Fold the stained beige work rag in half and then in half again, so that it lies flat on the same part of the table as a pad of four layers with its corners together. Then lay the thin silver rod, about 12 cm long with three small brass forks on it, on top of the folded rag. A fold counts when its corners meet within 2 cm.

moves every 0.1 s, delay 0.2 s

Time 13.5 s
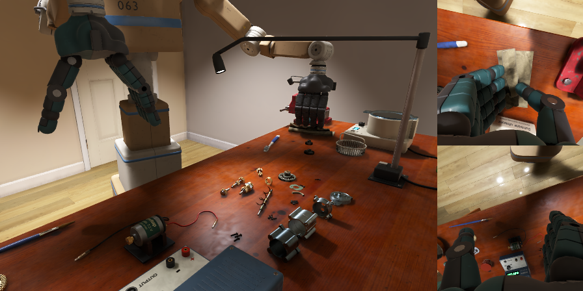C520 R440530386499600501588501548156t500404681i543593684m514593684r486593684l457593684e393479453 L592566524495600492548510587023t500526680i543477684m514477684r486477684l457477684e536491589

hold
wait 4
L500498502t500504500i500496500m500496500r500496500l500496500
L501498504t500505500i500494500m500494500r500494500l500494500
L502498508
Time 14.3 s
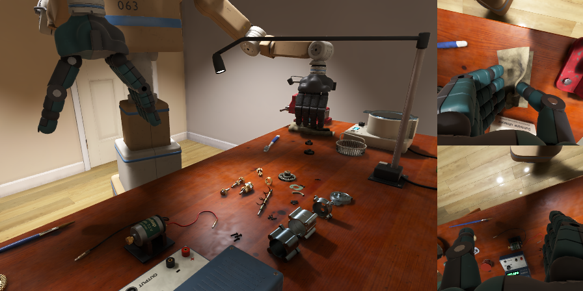C520 R440530386499600501588501548156t500404681i543593684m514593684r486593684l457593684e393479453 L592566524495600492548510587026t500527681i543476684m514476684r486476684l457476684e536491589

L504498511
L506497514500499500500
L506495515500497500500
L506491514500494500500
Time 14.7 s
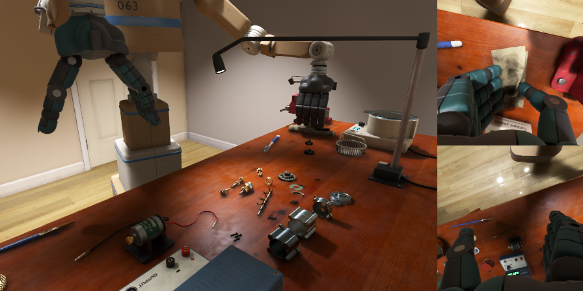C520 R440530386499600500588501548156t500404681i543593684m514593684r486593684l457593684e393479453 L594566527495600492548510587035t500532681i543471684m514471684r486471684l457471684e537490590

L506487511500491499500
L504486507500487499500
L503487504500485500500
L503489500501484500500
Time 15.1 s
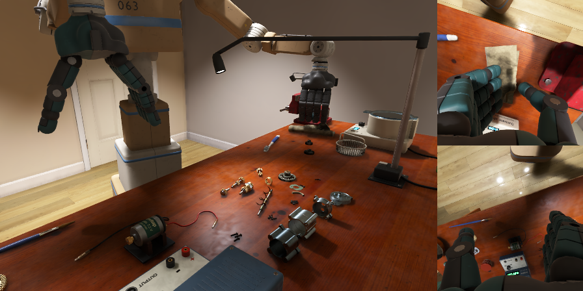C520 R440530386499600501588501548156t500404681i543593684m514593684r486593684l457593684e393479453 L598562533497600491534509593036t500532681i543470684m514470684r486470684l457470684e539487596

L503491498501483500500
L503494495501482500500
L503497494501482500500
L503498493501483500500
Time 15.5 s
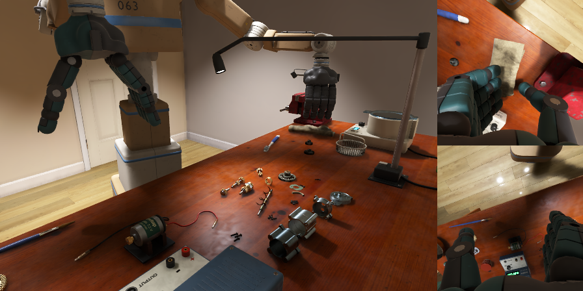C520 R440530386499600501588501548156t500404681i543593684m514593684r486593684l457593684e393479453 L600559532499600491509509599036t500532681i543470684m514470684r486470684l457470684e540485595

L503498493501483500500
L503498494501483500500
L503498494501483500500
L503498493501483500500
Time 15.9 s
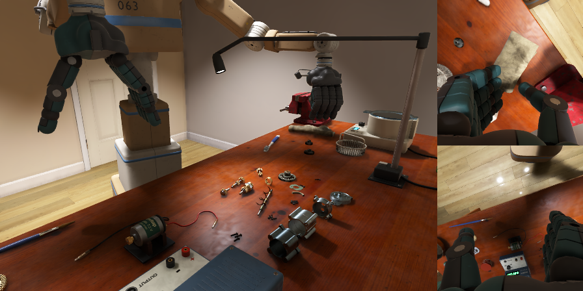C520 R440530386499600500588501548156t500404681i543593684m514593684r486593684l457593684e393479453 L602559529500600493485507599036t500532681i543470684m514470684r486470684l457470684e540486592

L503498493501483500500
L503498493500483500500
L503498493500483500500
L503498494501482499500
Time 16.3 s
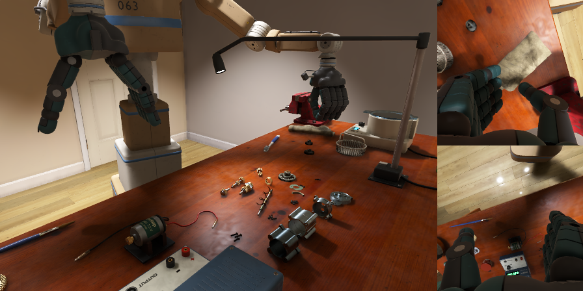C520 R440530386499600500588501548156t500404681i543593684m514593684r486593684l457593684e393479453 L604560525501600494456506590036t500532681i543470684m514470684r486470684l457470684e541486585

L503498493501482499500
L503498493501483500500
L503498493501483500500
L503497493501483500500
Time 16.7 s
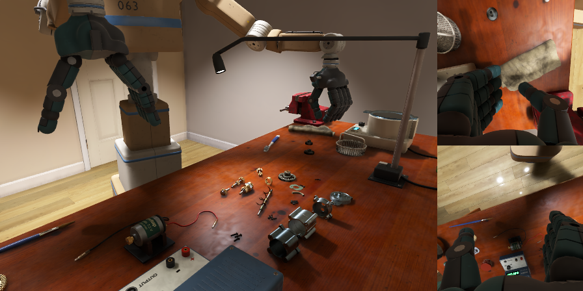C520 R440530386499600500588501548156t500404681i543593684m514593684r486593684l457593684e393479453 L606560522502600496436505577036t500532681i543470684m514470684r486470684l457470684e541485581

L503497494501484500500
L502498496501487499500
L501498496500489499500
L500497497500492500500
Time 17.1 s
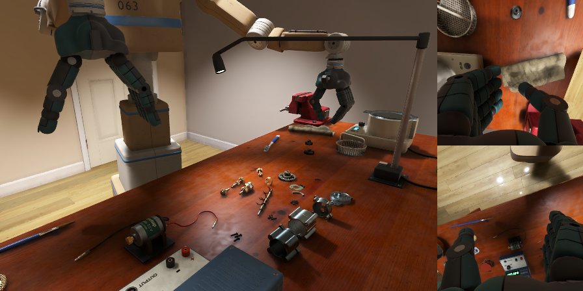C520 R440530386499600500588501548156t500404681i543593684m514593684r486593684l457593684e393479453 L609560519502600498419503558036t500532681i543470684m514470684r486470684l457470684e542484574

L499497499500496500500
L498498500500498499500
hold
L498497502500500500500
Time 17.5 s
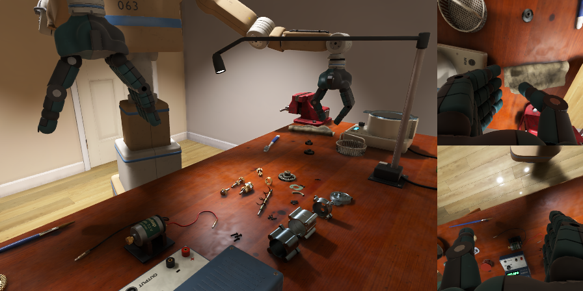C520 R440530386499600500588501548156t500404681i543593684m514593684r486593684l457593684e393479453 L609560518503600498413503550036t500532681i543470684m514470684r486470684l457470684e542483571

hold
hold
L498499505
L497501510
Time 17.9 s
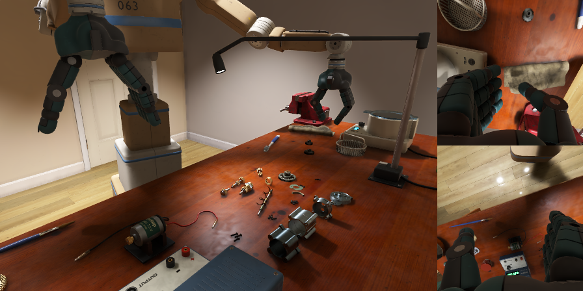C520 R440530386499600501588501548156t500404681i543593684m514593684r486593684l457593684e393479453 L609560518503600499413503549036t500532681i543470684m514470684r486470684l457470684e542483571

L497505517500499500500
L497508522500498501500
L496511523500498501500
L496512518
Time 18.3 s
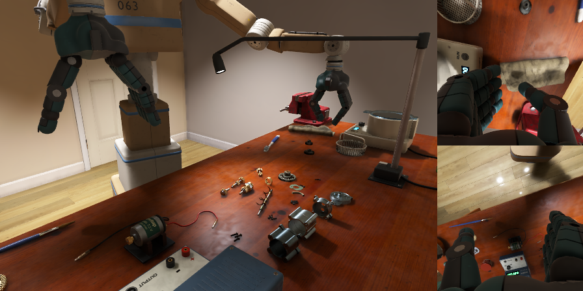C520 R440530386499600501588501548156t500404681i543593684m514593684r486593684l457593684e393479453 L609563525502600499412502548036t500532681i543470684m514470684r486470684l457470684e541485576

L497512511
L498511505
L497507502
L497503501
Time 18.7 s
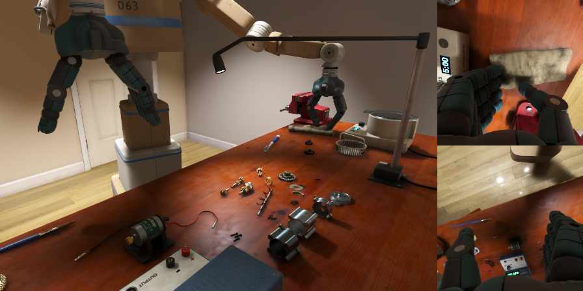C520 R440530386499600501588501548156t500404681i543593684m514593684r486593684l457593684e393479453 L608570530501600499412502547036t500532681i543470684m514470684r486470684l457470684e540486579

L498501502
R498498502
L498497501
hold
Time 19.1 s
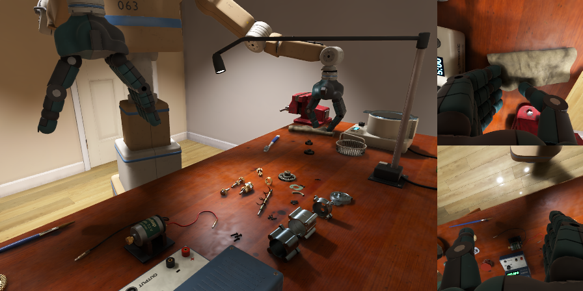C520 R440530386499600500588501548156t500404681i543593684m514593684r486593684l457593684e393479453 L608571530502600499412502547036t500532681i543470684m514470684r486470684l457470684e540487579

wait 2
Lt500494500i500506500m500506500r500506500l500506500
hold
Li500506500m500506500r500506500l500506500
Lt500494500i500506500m500506500r500506500l500506500
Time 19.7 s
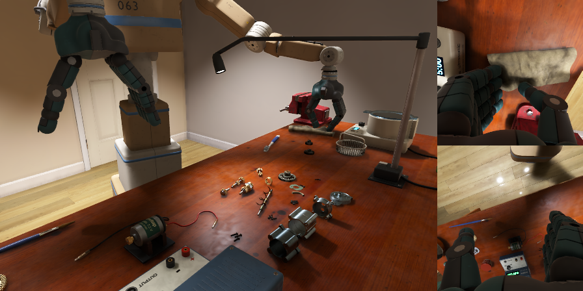C520 R440530386499600501588501548156t500404681i543593684m514593684r486593684l457593684e393479453 L608571530502600499412502547029t500529681i543474684m514474684r486474684l457474684e540487579

Lt500494500i500506500m500506500r500506500l500506500
Lt500494500i500506500m500506500r500506500l500506500
Lt500494500i500506500m500506500r500506500l500506500
Lt500494500i500506500m500506500r500506500l500506500
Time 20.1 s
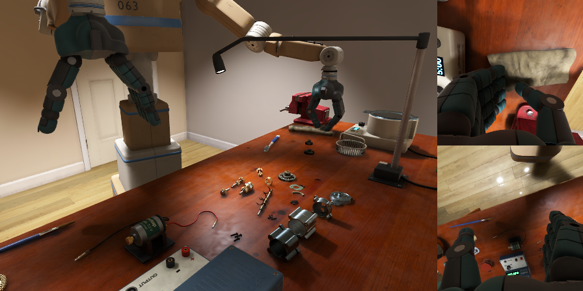C520 R440530386499600500588501548156t500404681i543593684m514593684r486593684l457593684e393479453 L608571530502600499412502547017t500524681i543481684m514481684r486481684l457481684e540487579

Lt500494500i500506500m500506500r500506500l500506500
Lt500494500i500506500m500506500r500506500l500506500
Lt500494500i500506500m500506500r500506500l500506500
Lt500493499i500506499m500506499r500506499l500506499
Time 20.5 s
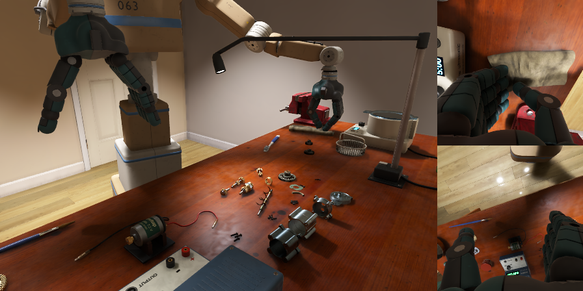C520 R440530386499600500588501548156t500404681i543593684m514593684r486593684l457593684e393479453 L608571530502600499412502547006t500519681i543487684m514487684r486487684l457487684e540487579

Lt500498499i500507499m500507499r500501499l500507499
Li500506500m500506500l500506500
Lt500494498i500502499m500502499r500502499l500502499
Lt500485494i500505498m500505498r500505498l500505498
Lt500478490i500508496m500508496r500508496l500508496
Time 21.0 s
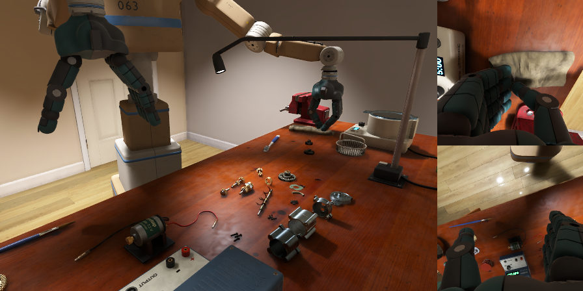C520 R440530386499600501588501548156t500404681i543593684m514593684r486593684l457593684e393479453 L608571530502600499412502547000t500518681i543492684m514492684r486492684l457492684e540487579

Lt500476489i500509496m500509496r500509496l500509496
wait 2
L498496500500499500500
L497494499
L497491498500500500500
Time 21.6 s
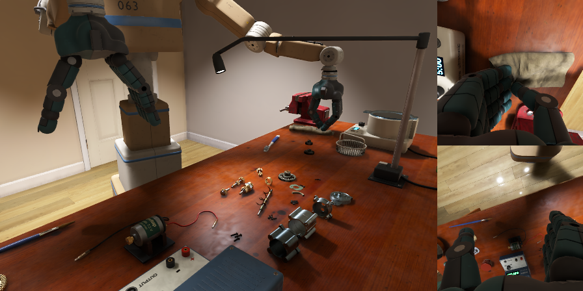C520 R440530386499600500588501548156t500404681i543593684m514593684r486593684l457593684e393479453 L608571530502600499412502547000t500515681i543493683m514492684r486492683l457493683e540487579

L497489497500501500500
L498491494500503500500
L499494493500505500500
L499497494500505500500
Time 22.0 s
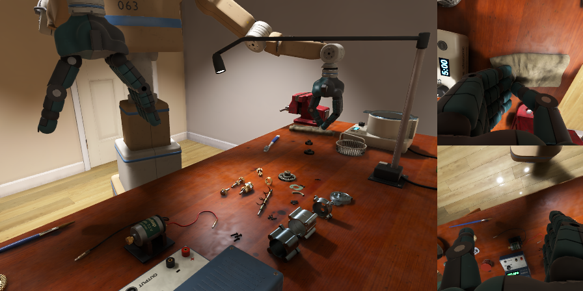C520 R440530386499600500588501548156t500404681i543593684m514593684r486593684l457593684e393479453 L608568528501600499412502548000t500515680i543493683m514492684r486492683l457493683e540486579

L499498496500504500500
hold
L498497501500501499500
hold
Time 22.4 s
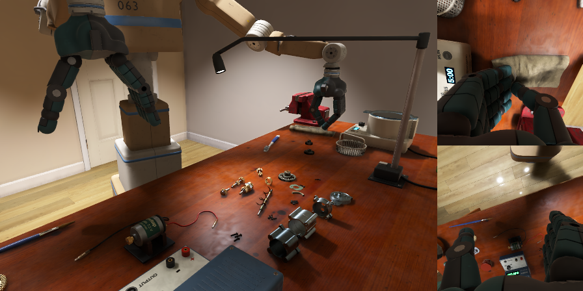C520 R440530386499600500588501548156t500404681i543593684m514593684r486593684l457593684e393479453 L608568526501600499416501554000t500515680i543493683m514492684r486492683l457493683e540486575

hold
L498499502500498500500
L498500503
L497501503500498500500
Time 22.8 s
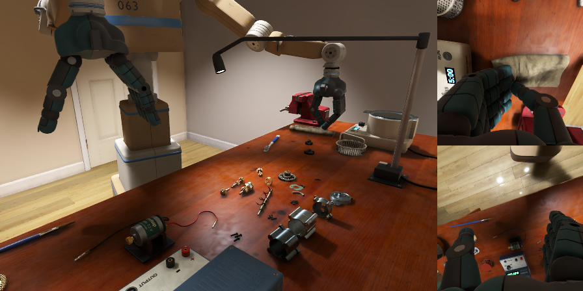C520 R440530386499600501588501548156t500404681i543593684m514593684r486593684l457593684e393479453 L608568526502600499416502554000t500515680i543493683m514492684r486492683l457493683e540486576

L497500503500497500500
L497499502
hold
hold
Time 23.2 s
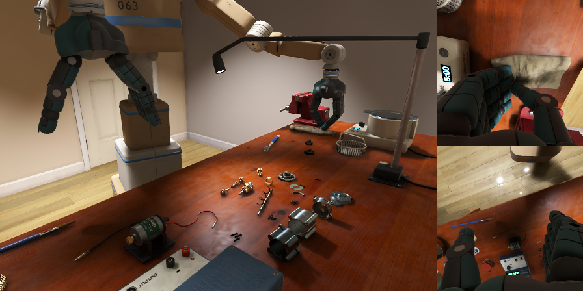C520 R440530386499600500588501548156t500404681i543593684m514593684r486593684l457593684e393479453 L608570527501600499414501550000t500515680i543493683m514492684r486492683l457493683e540486576

Lt500479489i500508496m500508496r500508496l500508496
Lt500486493i500503498m500503498r500503498l500503498
Lt500499497i500493499m500494499r500493499l500493499
Lt500509500i500487500m500487500r500487500l500487500
Lt500511500m500487500r500487500l500488500
Lt500512502m500489501r500490501
Lt500506500m500496500r500496500
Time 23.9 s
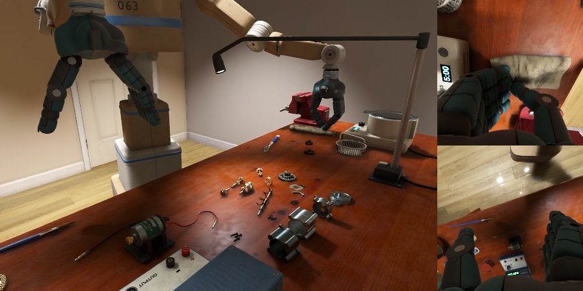C520 R440530386499600501588501548156t500404681i543593684m514593684r486593684l457593684e393479453 L608570527501600499414501551006t500517679i543484683m514484683r486484683l457484683e540486576

Lt500503500i500499500
hold
hold
L498496501t500504500i500497500m500497500r500497500l500497500
L499494500t500508500i500492500m500492500r500492500l500492500
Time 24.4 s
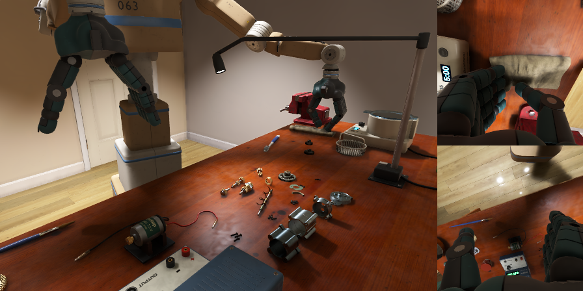C520 R440530386499600500588501548156t500404681i543593684m514593684r486593684l457593684e393479453 L608570527501600499414501551020t500525680i543479683m514479683r486479683l457479683e540486576

L500491498
L500488495
L499486492499500499500
L499484489
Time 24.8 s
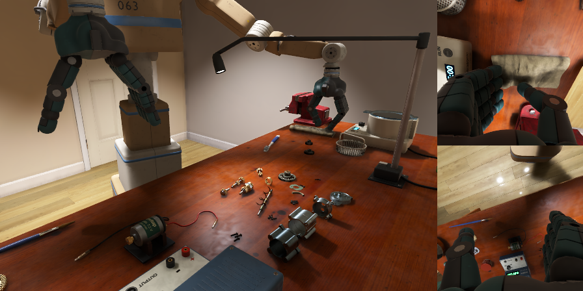C520 R440530386499600500588501548156t500404681i543593684m514593684r486593684l457593684e393479453 L608567526501600499414501550034t500531680i543471683m514471683r486471683l457471683e541485575

L500486489
L500488488500499499500
L498492491
L498494495
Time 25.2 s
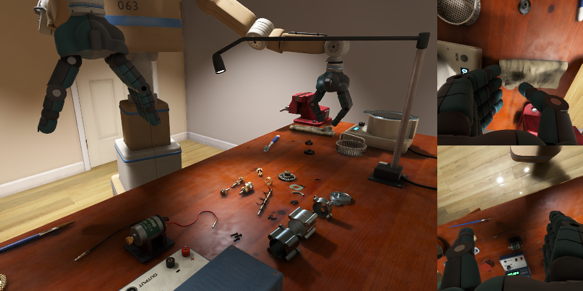C520 R440530386499600500588501548156t500404681i543593684m514593684r486593684l457593684e393479453 L609562521502600498414503550036t500532680i543471683m514471683r486471683l457471683e541484574

L498496499499500500500
L498497501
hold
hold
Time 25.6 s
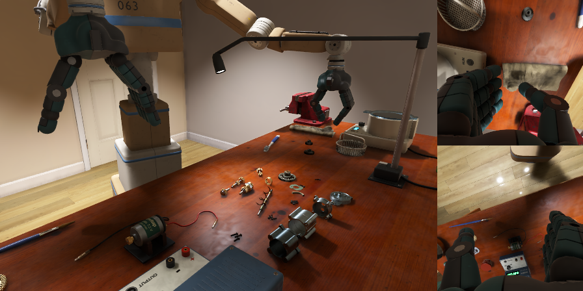C520 R440530386499600500588501548156t500404681i543593684m514593684r486593684l457593684e393479453 L609561519503600498413503550036t500532680i543471683m514471683r486471683l457471683e541483572

L498500501499500502500
L497502503498500504500
L496506505497500507500
L494508506496500509500
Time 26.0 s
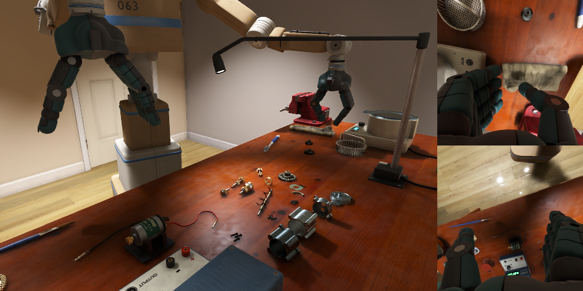C520 R440530386499600501588501548156t500404681i543593684m514593684r486593684l457593684e393479453 L609562519499600497413501550036t500532680i543471683m514471683r486471683l457471683e542482570

L491507505496500508500
L488505504498499505500
L486503503499499502500
L485503503
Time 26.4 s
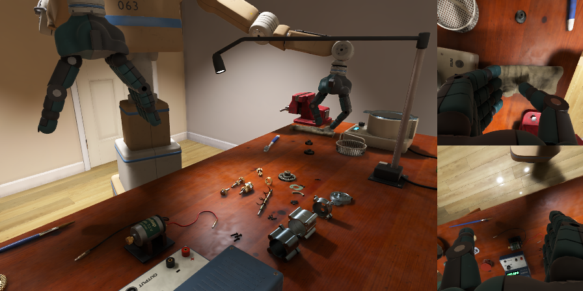C520 R440530386499600500588501548156t500404681i543593684m514593684r486593684l457593684e393479453 L607567520488599492413493550036t500532680i543471683m514471683r486471683l457471683e544479566

L486502503
L487501502
L488500502
L490499502
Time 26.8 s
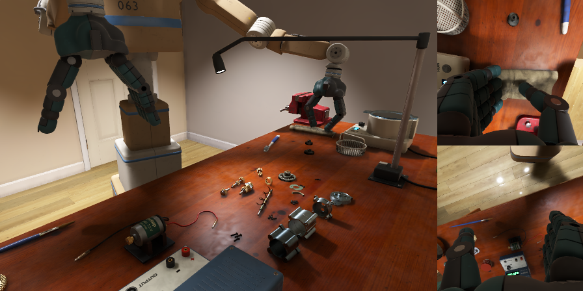C520 R440530386499600501588501548156t500404681i543593684m514593684r486593684l457593684e393479453 L602569521488599491413493550036t500532680i543471683m514471683r486471683l457471683e541484572

L494495502
L499490501
L506487499501500498500
L510486497502500495500
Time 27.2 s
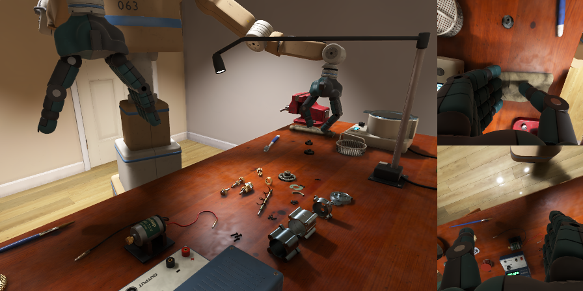C520 R440530386499600501588501548156t500404681i543593684m514593684r486593684l457593684e393479453 L600568521488599491413493550036t500532680i543471683m514471683r486471683l457471683e541485575

L514489494503501492500
L516493494504501491500
L512496495504500492500
L507496497502500494500
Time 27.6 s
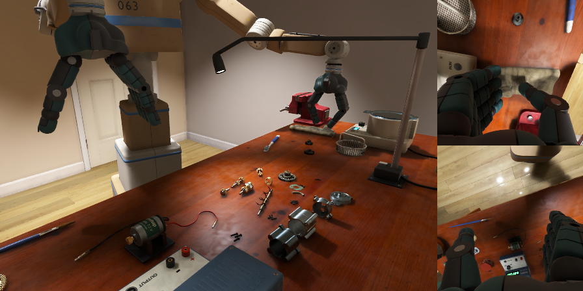C520 R440530386499600500588501548156t500404681i543593684m514593684r486593684l457593684e393479453 L607564519497600496413500550036t500532680i543471683m514471683r486471683l457471683e541484571

L502497499501500496500
hold
hold
hold
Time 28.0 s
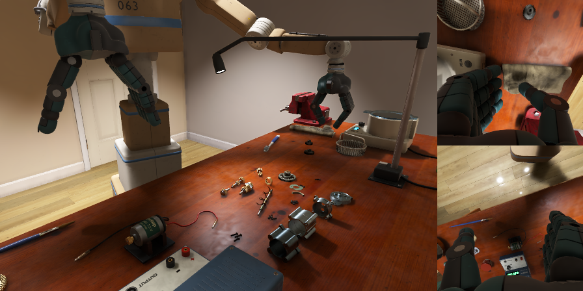C520 R440530386499600500588501548156t500404681i543593684m514593684r486593684l457593684e393480453 L609564518503600499413504550036t500532680i543471683m514471683r486471683l457471683e541484570

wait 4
L498499504t500499500
L499500508t500496499i500501500m500501500r500501500l500501500
L500501514500500501500t500499500i500501500m500501500r500501500l500501500
L500502518t500495499i500502500m500502500r500502500l500502500
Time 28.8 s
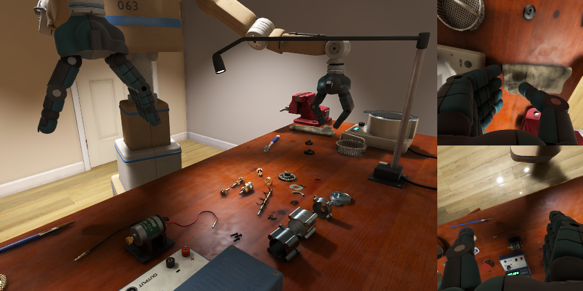C520 R440530386499600501588501548156t500404681i543593684m514593684r486593684l457593684e393479453 L609564518503600498413504550036t500532680i543471683m514471683r486471683l457471683e541484570

L500505518500500501500t500492498i500504499m500504499r500504499l500504499
L501506515t500499500i500500501m500500501r500500501l500500501
L500507510t500502501
L498507505i500499500m500499500r500499500l500499500
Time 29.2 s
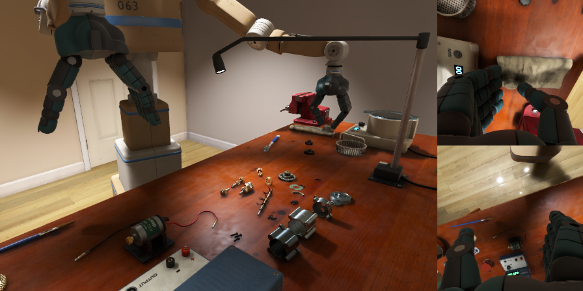C520 R440530386499600500588501548156t500404681i543593684m514593684r486593684l457593684e393479453 L610567525502600499414502550031t500529679i543473683m514473683r486473683l457473683e541484574

L497505502
L498502502
hold
hold
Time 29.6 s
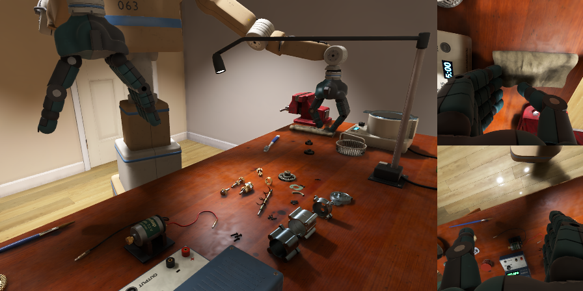C520 R440530386499600501588501548156t500404681i543593684m514593684r486593684l457593684e393479453 L611571527501600499413502550032t500530680i543472683m514472683r486472683l457472683e541484573

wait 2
Lt500497500i500502500m500502500r500502500l500502500
Lt500495500i500504500m500504500r500504500l500504500
hold
Lt500495500i500504500m500504500r500504500l500504500
Lt500495500i500504500m500504500r500504500l500504500
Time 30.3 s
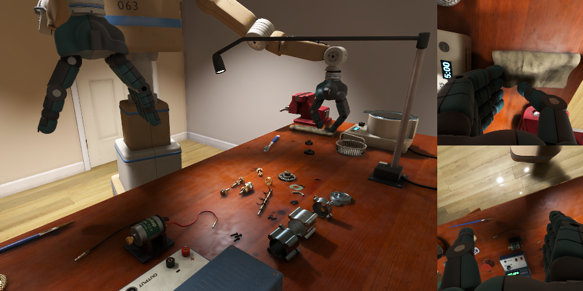C520 R440530386499600501588501548156t500404681i543593684m514593684r486593684l457593684e393479453 L611571527502600499413502550027t500528680i543475683m514475683r486475683l457475683e541484573

Lt500495500
Lt500495500i500504500m500504500r500504500l500504500
Lt500495500i500504500m500504500r500504500l500504500
Lt500495500
